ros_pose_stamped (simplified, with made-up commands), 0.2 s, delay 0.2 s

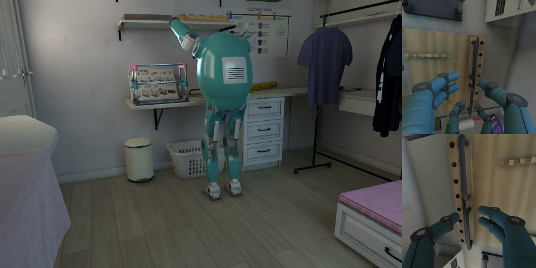R 468 -115 921, 25 2 -97, -97 -1 -25, 33, tips 0 -26 145, 12 25 147, -12 25 147. L 438 20 995, 24 0 -97, 97 1 24, 33, tips 0 26 145, 12 -25 146, -12 -25 147. Base. Camera -1999 881 1067, 92 -32 -24, -34 -94 -2
right_pose: {position: {x: 0.4682, y: -0.1149, z: 0.9212}, orientation: {x: -0.706, y: 0.697, z: -0.083, w: 0.095}}
right_gripper: {position: 0.0335}
right_thumb: {thumb_x: 0.0000, thumb_y: -0.0258, thumb_z: 0.1454}
right_index: {index_x: 0.0115, index_y: 0.0248, index_z: 0.1468}
right_middle: {middle_x: -0.0115, middle_y: 0.0248, middle_z: 0.1468}
left_pose: {position: {x: 0.4375, y: 0.0200, z: 0.9946}, orientation: {x: 0.697, y: 0.707, z: 0.085, w: 0.085}}
left_gripper: {position: 0.0335}
left_thumb: {thumb_x: 0.0000, thumb_y: 0.0256, thumb_z: 0.1451}
left_index: {index_x: 0.0115, index_y: -0.0250, index_z: 0.1461}
left_middle: {middle_x: -0.0115, middle_y: -0.0251, middle_z: 0.1465}
base: {forward: 0.0000, left: 0.0000, turn_left: 0.000}

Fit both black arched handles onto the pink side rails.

right_pose: {position: {x: 0.4956, y: -0.1745, z: 0.8829}, orientation: {x: -0.702, y: 0.699, z: -0.093, w: 0.099}}
right_gripper: {position: 0.0332}
right_thumb: {thumb_x: 0.0000, thumb_y: -0.0256, thumb_z: 0.1460}
right_index: {index_x: 0.0115, index_y: 0.0244, index_z: 0.1469}
right_middle: {middle_x: -0.0115, middle_y: 0.0244, middle_z: 0.1469}
left_pose: {position: {x: 0.4851, y: 0.0202, z: 0.9077}, orientation: {x: 0.696, y: 0.706, z: 0.090, w: 0.090}}
left_gripper: {position: 0.0338}
left_thumb: {thumb_x: 0.0000, thumb_y: 0.0257, thumb_z: 0.1451}
left_index: {index_x: 0.0115, index_y: -0.0251, index_z: 0.1460}
left_middle: {middle_x: -0.0115, middle_y: -0.0257, middle_z: 0.1464}
base: {forward: -0.0002, left: 0.0002, turn_left: 0.000}
